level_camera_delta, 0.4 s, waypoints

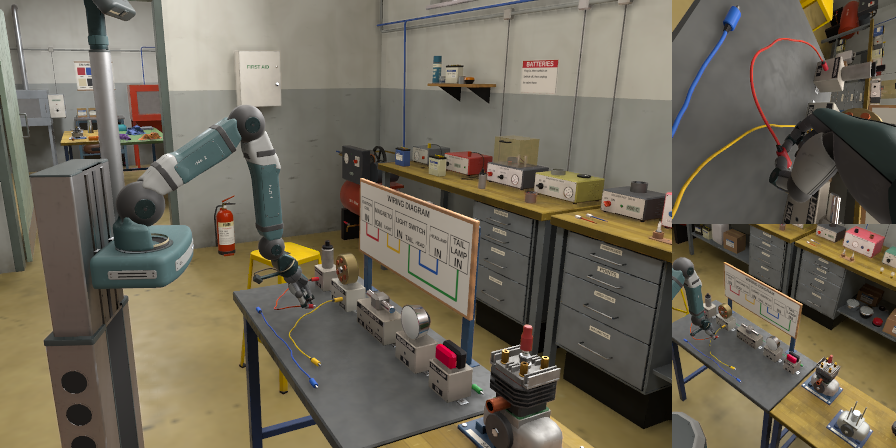R -81 687 1522, 45 82 -35, 23 27 93, 1, tips 18 34 106, 19 58 108, 6 43 65. Base. Camera 1521, 0 27 96, 100 0 0

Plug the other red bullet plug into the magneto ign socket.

R513506613467437507499t502518489i503483489m500500499 B500500500
